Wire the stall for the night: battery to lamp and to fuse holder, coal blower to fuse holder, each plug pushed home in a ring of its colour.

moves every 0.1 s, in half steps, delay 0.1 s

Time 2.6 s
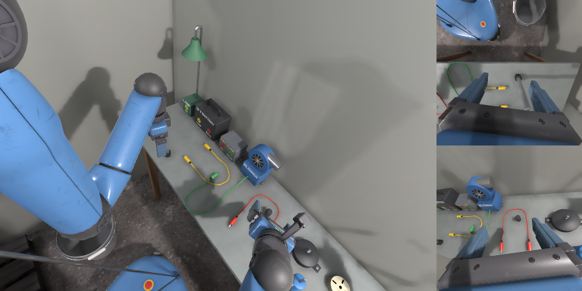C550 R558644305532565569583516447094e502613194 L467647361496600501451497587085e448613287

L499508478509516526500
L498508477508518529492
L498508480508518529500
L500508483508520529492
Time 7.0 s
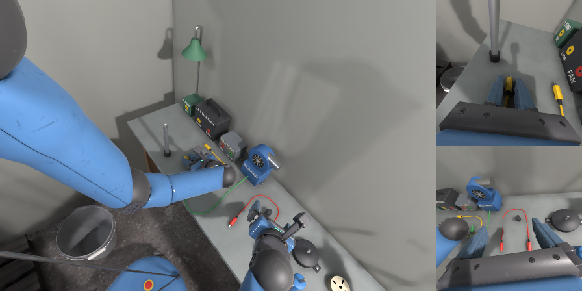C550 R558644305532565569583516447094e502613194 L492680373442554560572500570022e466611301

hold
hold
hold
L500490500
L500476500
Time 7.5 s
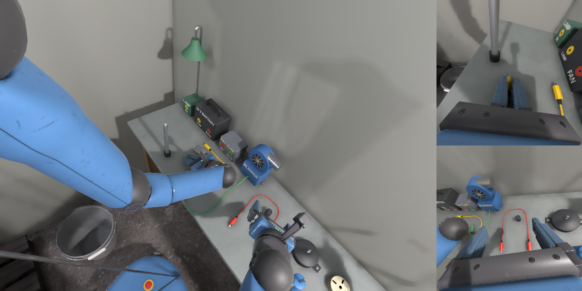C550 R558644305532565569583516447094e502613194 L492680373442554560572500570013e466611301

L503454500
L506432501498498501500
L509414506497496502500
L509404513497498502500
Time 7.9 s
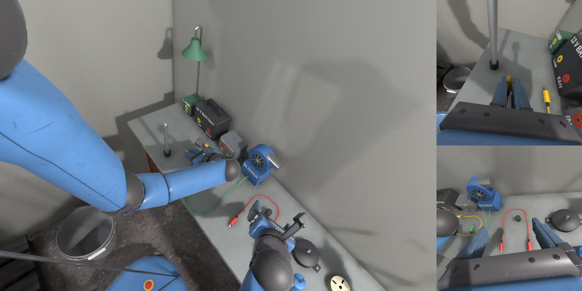C550 R558644305532565569583516447094e502613194 L493668373441555559571501570015e463612299

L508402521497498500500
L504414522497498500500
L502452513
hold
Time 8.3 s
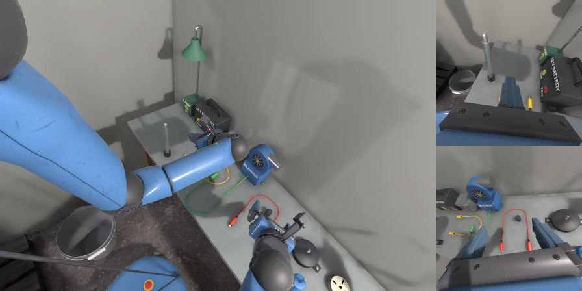C550 R558644305532565569583516447094e502613194 L495649377441557557571502571000e463612300

hold
L503510493500502500510
L507524485499504498530
L513548473500508497500
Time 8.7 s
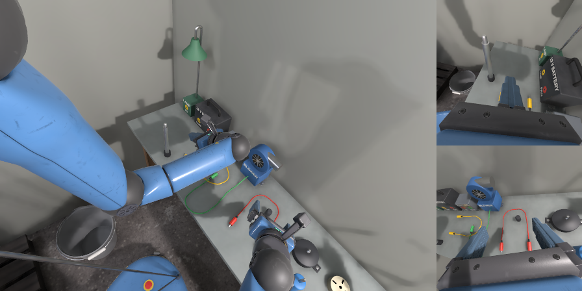C550 R558644305532565569583516447094e502613194 L495651376441557558571502570000e463612300

L517568465500510497500
L518576460499510496500
L518570460498510494500
L513552471496508495500
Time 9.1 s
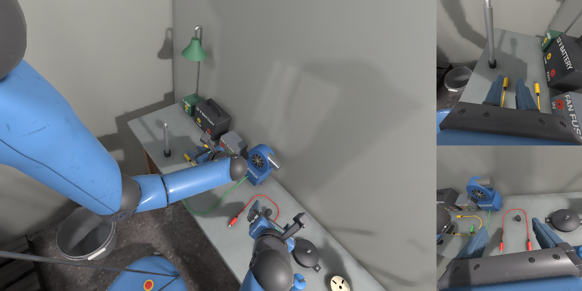C550 R558644305532565569583516447094e502613194 L499665369447558562576501565030e461612297

L507530483498506497500
L504514492
L500504497499500498500
hold
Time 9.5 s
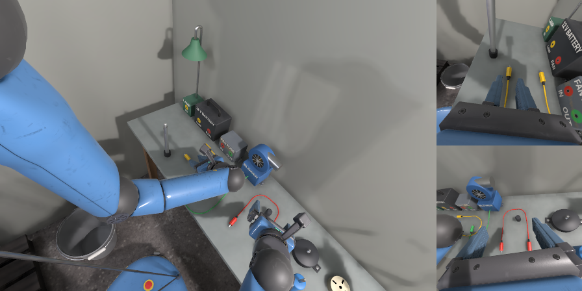C550 R558644305532565569583516447094e502613194 L501671365450560563578500562030e460612296

hold
L491504511500498500497
L480512524500498500496
L471520536500496500500
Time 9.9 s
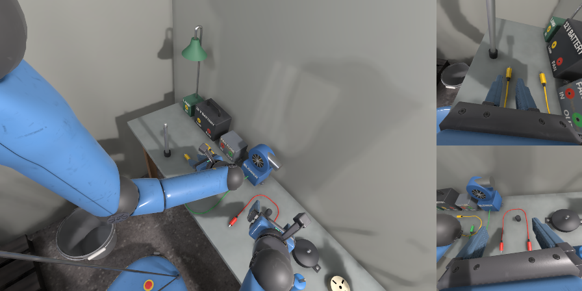C550 R558644305532565569583516447094e502613194 L499672367450560562578500563030e460612296

L466526542500494500500
L473528534500496500500
L484526519500498500500
L493520507
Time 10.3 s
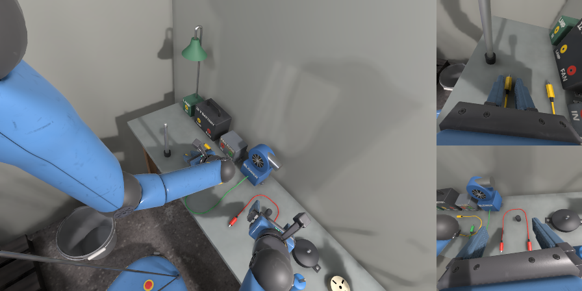C550 R558644305532565569583516447094e502613194 L493678375448560560576500566026e461612299

L498514501
L500508500
hold
hold
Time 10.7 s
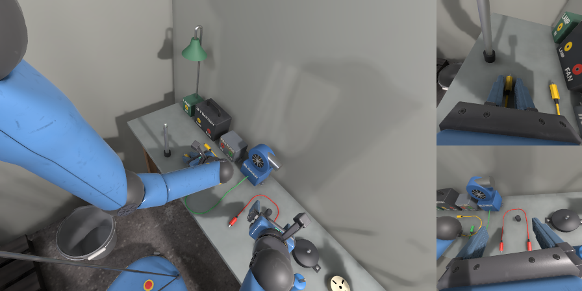C550 R558644305532565569583516447094e502613194 L493681375448560560575500566026e463612300

L500500500500500500474
hold
L500498500
hold
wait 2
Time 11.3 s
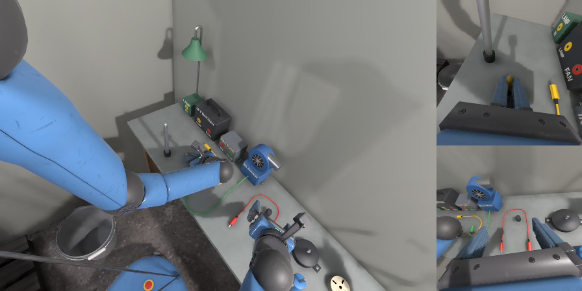C550 R558644305532565569583516447094e502613194 L493680375448560560575500566013e463612300

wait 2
L500492500
L500478500
L502456499498498501500
L503434498498496501500
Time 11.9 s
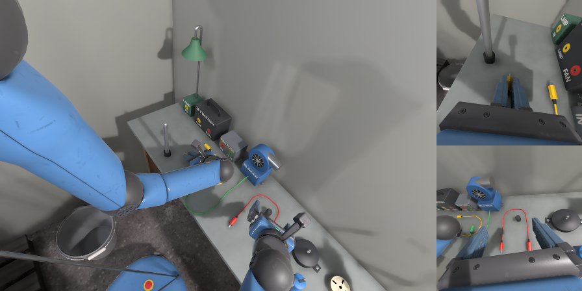C550 R558644305532565569583516447094e502613194 L493678375448560560575500566013e462612299

L507416500498494501500
L511406505498494501500
L511402512498496501500
L507402520497498500500
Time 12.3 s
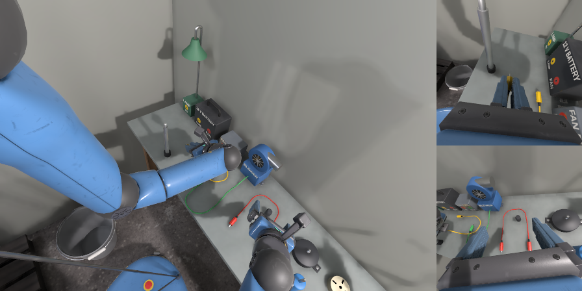C550 R558644305532565569583516447094e502613194 L494664375446561558573501568013e460612298

L505404531
L504408539502502499500
L501410546503506498500
L499412550505508496500
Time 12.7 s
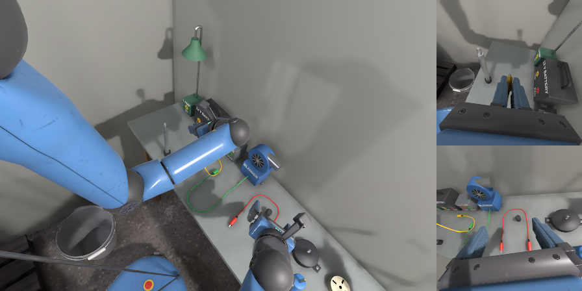C550 R558644305532565569583516447094e502613194 L496640381446562557573501568013e463612301

L496414550506508498500
L496416552507510500500
L494418554509512499500
L492418553509512499500
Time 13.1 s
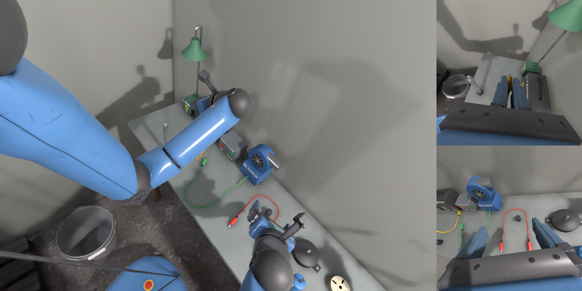C550 R558644305532565569583516447094e502613194 L495621393451561562578498563013e467610306

L489420553510512500500
L487422554513514501500
L483424552514516502500
L478424551515516504500
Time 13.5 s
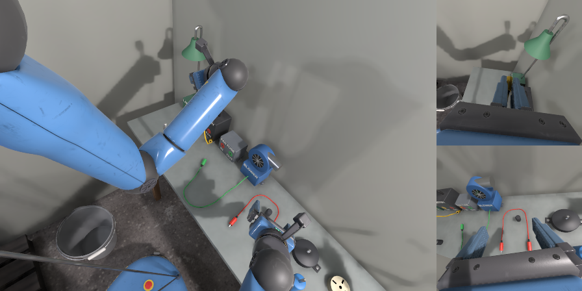C550 R558644305532565569583516447094e502613194 L493604405458556571583493555013e469609312

L468430551516516505500
L458438550519516509500
L449452549523518511500
L445472547525520511500
